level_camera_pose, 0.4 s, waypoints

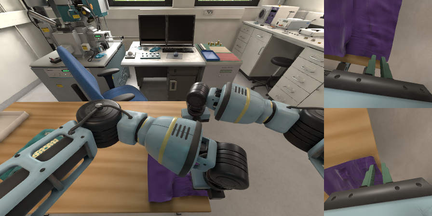R 151 466 329, 10 99 0, 99 -10 -1, 20. L 141 468 90, -1 100 1, 100 1 1, 14. Base. Head 0 45. Camera 516, 0 70 71, 100 0 0
R538616332510599500599490499020 L535617273499600501600501501014 B500500500 E500500

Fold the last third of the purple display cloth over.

R543616332509600500600491499020 L533616273499600500600501501014
